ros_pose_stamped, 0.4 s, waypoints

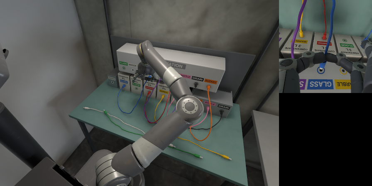R 670 169 1064, 32 12 -94, -20 98 5, 0, tips 0 -12 158, 30 94 176, 0 8 161, -30 94 176. Base. Camera -73 -213 1648, 65 40 -65, 50 -86 -2
pose: {position: {x: 0.6699, y: 0.1688, z: 1.0640}, orientation: {x: -0.095, y: 0.980, z: 0.044, w: 0.170}}
gripper: {position: 0.0000}
thumb: {thumb_x: 0.0000, thumb_y: -0.0124, thumb_z: 0.1582}
index: {index_x: 0.0303, index_y: 0.0944, index_z: 0.1763}
middle: {middle_x: 0.0000, middle_y: 0.0078, middle_z: 0.1614}
ring: {ring_x: -0.0303, ring_y: 0.0942, ring_z: 0.1761}
base: {forward: 0.0000, left: 0.0000, turn_left: 0.000}

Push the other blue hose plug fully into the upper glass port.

pose: {position: {x: 0.6771, y: 0.1683, z: 1.0580}, orientation: {x: -0.095, y: 0.982, z: 0.044, w: 0.158}}
thumb: {thumb_x: 0.0000, thumb_y: 0.0016, thumb_z: 0.1492}
index: {index_x: 0.0303, index_y: 0.0891, index_z: 0.1783}
middle: {middle_x: 0.0000, middle_y: -0.0162, middle_z: 0.1444}
ring: {ring_x: -0.0303, ring_y: 0.0892, ring_z: 0.1781}
